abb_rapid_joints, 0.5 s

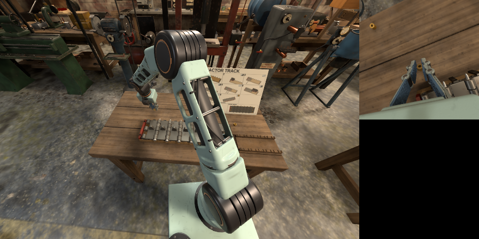R joints -22 42 12 89 -35 41 71, 595 256 64, 32 -9 -94, -27 -96 0, 16. Torso joints 360. Base. Camera -4 129 642, 64 -5 -77, -8 -100 0
MoveAbsJ [-22.2,42.4,12.4,88.9,-35.2,41.0,71.3], vmax, fine, tool0;
g_MoveTo 16.1;
Set_torso [360.0];
Set_base [0.0,0.0,0.0];

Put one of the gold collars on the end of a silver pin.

MoveAbsJ [-8.4,47.6,24.6,77.9,-20.0,60.0,48.2], vmax, fine, tool0;
g_MoveTo 0.0;
Set_base [0.0,0.1,0.0];
